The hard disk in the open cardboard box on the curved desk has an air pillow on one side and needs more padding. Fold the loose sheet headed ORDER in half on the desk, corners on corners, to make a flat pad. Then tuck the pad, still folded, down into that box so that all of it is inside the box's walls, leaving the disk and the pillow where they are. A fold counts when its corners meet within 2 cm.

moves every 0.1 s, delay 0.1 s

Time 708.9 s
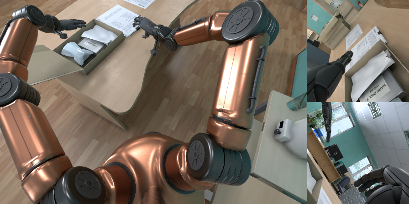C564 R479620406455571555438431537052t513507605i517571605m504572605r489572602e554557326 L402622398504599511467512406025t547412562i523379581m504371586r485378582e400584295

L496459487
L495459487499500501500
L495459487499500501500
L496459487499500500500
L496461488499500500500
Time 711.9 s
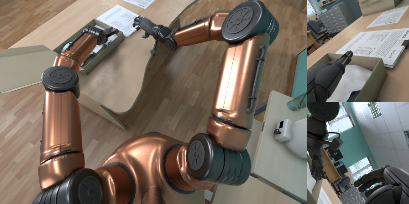C564 R479620406455571555438431537052t513507605i517571605m504572605r489572602e554557326 L439649420535590524544507410025t547412562i523379581m504371586r485378582e426596310

L500512500
L500510500
L500509500
L500508500
L500507500
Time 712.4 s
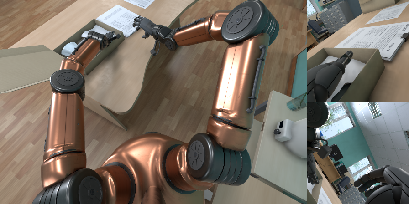C564 R479620406455571555438431537052t513507605i517571605m504572605r489572602e554557326 L439655420535590524544507411025t547412562i523379581m504371586r485378582e428600311

L500507500
L500507500
L500507499
hold
L500501498
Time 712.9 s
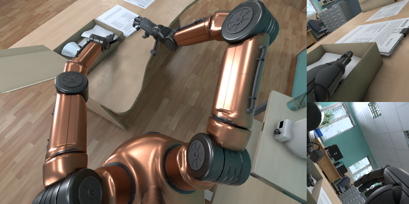C564 R479620406455571555438431537052t513507605i517571605m504572605r489572602e554557326 L439659420535590524544507411025t547412562i523379581m504371586r485378582e429603311

L500499497
L500498496
L500497497
L499496497
L499497497
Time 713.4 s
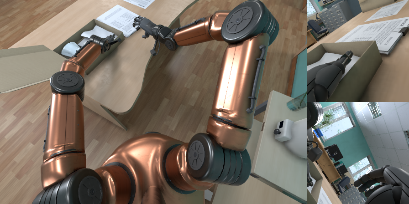C564 R479620406455571555438431537052t513507605i517571605m504572605r489572602e554557326 L440659419535590525544507410025t547412562i523379581m504371586r485378582e426601310

L500498497
hold
hold
hold
L500495500
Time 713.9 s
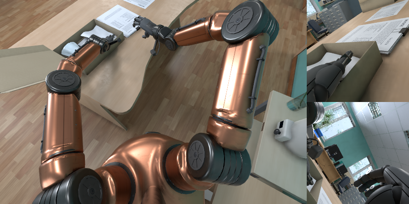C564 R479620406455571555438431537052t513507605i517571605m504572605r489572602e554557326 L439659418535590524544507411025t547412562i523379581m504371586r485378582e425599310

L500490500
L500485499e494495499
L500481499e493493498
L499476499e493487498
L498471497500502501500e491481495
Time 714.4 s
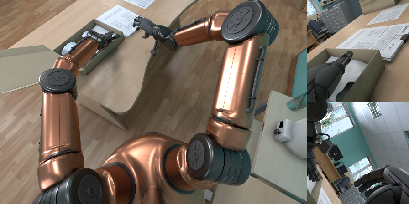C564 R479620406455571555438431537052t513507605i517571605m504572605r489572602e554557326 L439652418535590525544507411025t547412562i523379581m504371586r485378582e423597309

L491467489499506503500
L485465481499509506500
L480463477499512508500
L478464475499514509500
L475463476499514509500
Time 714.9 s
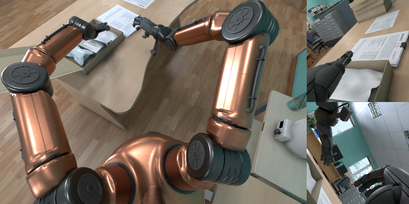C564 R479620406455570555438431537052t513507605i517571605m504572605r489572602e554557326 L432633410529594519529510405025t547412562i523379581m504371586r485378582e412583303

L473461477500515509500
L471459478500515509500
L470459479499515508500e483491483
L470459480499515508500
L470459481500515508500
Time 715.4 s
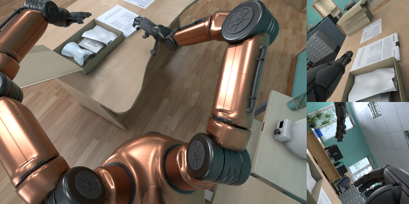C564 R479620406455571555438431537052t513507605i517571605m504572605r489572602e554557326 L416612397517598512500512401025t547412562i523379581m504371586r485378582e399574292

L470457482500516509500
L470458482499516509500
L473461484500514508500
L477466487500512507500
L486480492500507504500
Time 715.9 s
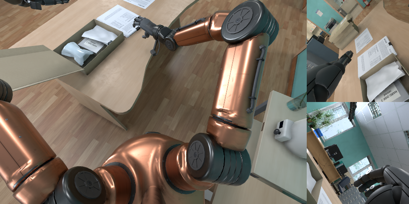C564 R479620406455571555438431537052t513507605i517571605m504572605r489572602e554557326 L401592388506599509473510404025t547412562i523379581m504371586r485378582e399567288

L496493497
hold
hold
L511514505499494498500
L523529509498488495500e490509496
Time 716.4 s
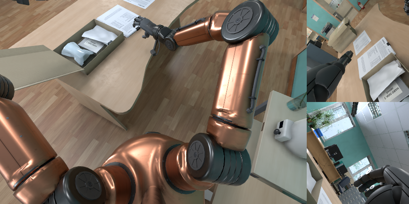C564 R479620406455571555438431537052t513507605i517571605m504572605r489572602e554557326 L398587386503600509467509406025t547412562i523379581m504371586r485378582e401565289

L530537512498485492500
L532538513498484491500
L534539514498484492500
L535539516499484492500
L534539517499483491500e511509514
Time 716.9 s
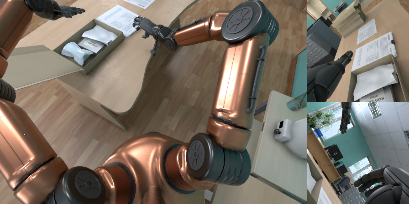C564 R479620406455571555438431537052t513507605i517571605m504572605r489572602e554557326 L415608394515599507497507400025t547412562i523379581m504371586r485378582e399569289

L533539517498483491500e515512517
L532538517498483491500e519511519
L531536518498484492500e522514520
L526532519499485493500
L521530519500487494500
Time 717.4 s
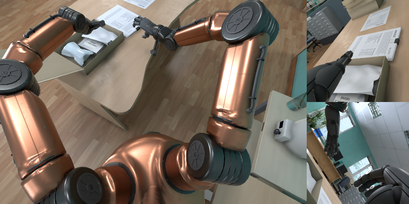C564 R479620406455571555438431537052t513507605i517571605m504572605r489572602e554557326 L433629404528596510529501404025t547412562i523379581m504371586r485378582e408576299

L518528519500488494500
L516528519500489494500
L514527517501490495500
L511524513501492496500
L506519507
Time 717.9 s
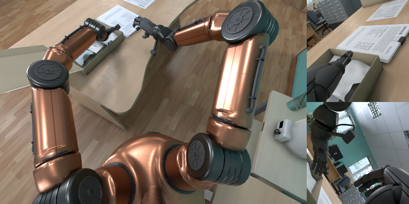C564 R479620406455571555438431537052t513507605i517571605m504572605r489572602e554557326 L442644414535592516548497412025t547412562i523379581m504371586r485378582e422587308

L502516503
L500513501500499500500
L500511500
L501509500
L500507500
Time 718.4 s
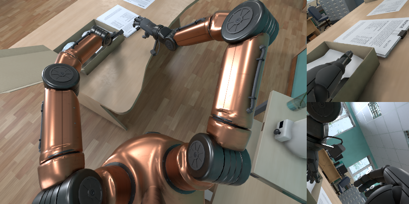C564 R479620406455571555438431537052t513507605i517571605m504572605r489572602e554557326 L444652415536592517551497414025t547412562i523379581m504371586r485378582e426593310

L500507500
L500507500
L500507500
L500507499
hold
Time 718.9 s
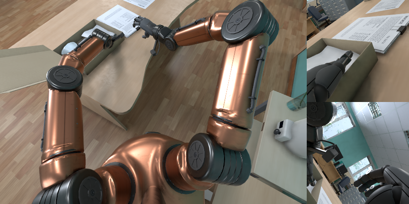C564 R479620406455571555438431537052t513507605i517571605m504572605r489572602e554557326 L444656415536592517550497414025t547412562i523379581m504371586r485378582e427595311

L500501500
L500500500
hold
hold
L500496500
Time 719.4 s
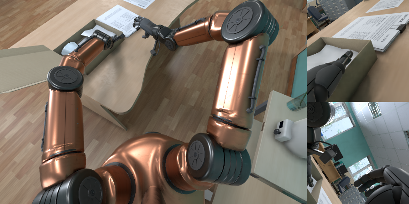C564 R479620406455571555438431537052t513507605i517571605m504572605r489572602e554557326 L444657415536592517550497414025t547412562i523379581m504371586r485378581e427596311

L500492500
L500490500
L500489499
L500484499
L499480499e495492499
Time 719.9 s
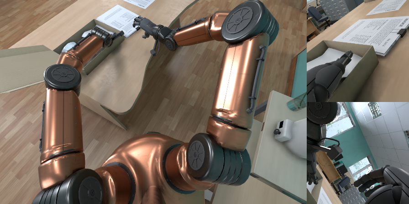C564 R479620406455571555438431537052t513507605i517571605m504572605r489572602e554557326 L444652415536592518550497414025t547412562i523379581m504371586r485378581e427593310

L498474498500502501500
L495471494500504502500
L487467486500508504500
L479467478500512507500
L474467475500515508500
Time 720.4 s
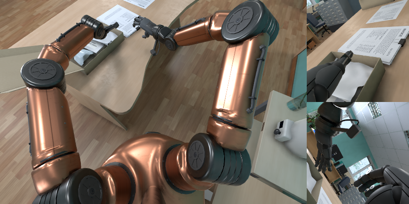C564 R479620406455571555438431537052t513507605i517571605m504572605r489572602e554557326 L439637411532593515543499410025t547412562i523379581m504371586r485378581e420584307

L473467475500516508500
L471465477501516508500
L469464480501516508500e475489479
L467462482502516508500e478493481
L467462483502516508500
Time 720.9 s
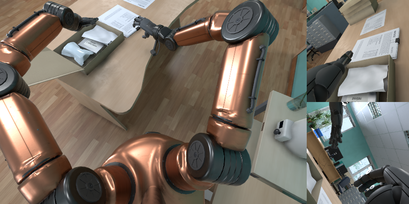C564 R479620406455571555438431537052t513507605i517571605m504572605r489572602e554557326 L423619399521597509514506401025t547412562i523379581m504371586r485378581e404573295

L468462484502516508500
L468461485502516508500
L466461486502517508500
L467462487502516507500
L470464489502515507500
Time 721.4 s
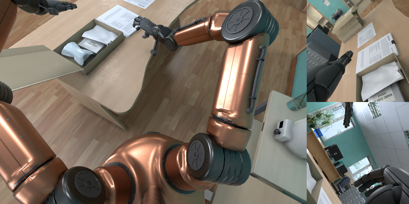C564 R479620406455571555438431537052t513507605i517571605m504572605r489572602e554557326 L405598390509599508482510402025t547412562i523379581m504371586r485378581e398569288

L475468491502513507500
L486482494501508504500
L495494498
hold
L500500500
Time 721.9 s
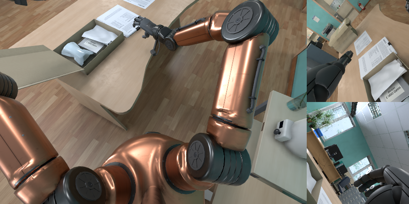C564 R479620406455571555438431537052t513507605i517571605m504572605r489572602e554557326 L396587387504599510466510406025t547412562i523379581m504371586r485378581e402566290

hold
hold
hold
hold
hold
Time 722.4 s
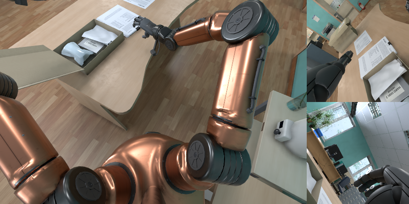C564 R479620406455571555438431537052t513507605i517571605m504572605r489572602e554557326 L396587387503599510467510406025t547412562i523379581m504371586r485378581e402566290

hold
hold
hold
hold
hold
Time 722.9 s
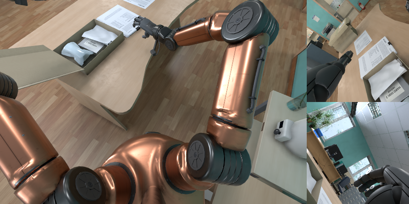C564 R479620406455571555438431537052t513507605i517571605m504572605r489572602e554557326 L396587387503599510467510406025t547412562i523379581m504371586r485378581e402566291

done
